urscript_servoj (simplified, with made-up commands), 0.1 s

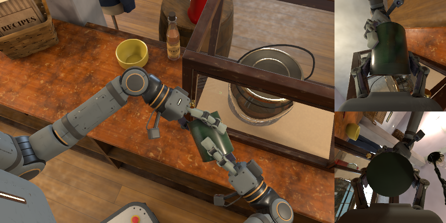R joints 20 -5 51 96 -97 -48, 471 51 246, -11 97 22, -48 -25 84, 82. L joints -7 7 113 58 -71 32, 484 67 252, 44 -76 -48, -24 41 -88, 82. Torso joints 846. Camera 276 -101 878, 21 40 -89, 83 -56 -5
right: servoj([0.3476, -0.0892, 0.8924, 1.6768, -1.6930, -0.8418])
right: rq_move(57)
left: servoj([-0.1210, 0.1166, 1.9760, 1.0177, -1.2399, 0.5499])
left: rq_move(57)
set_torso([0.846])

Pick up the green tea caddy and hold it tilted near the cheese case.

right: servoj([0.3473, -0.0901, 0.8936, 1.6768, -1.6935, -0.8413])
right: rq_move(80)
left: servoj([-0.1216, 0.1141, 1.9746, 1.0171, -1.2385, 0.5473])
left: rq_move(3)
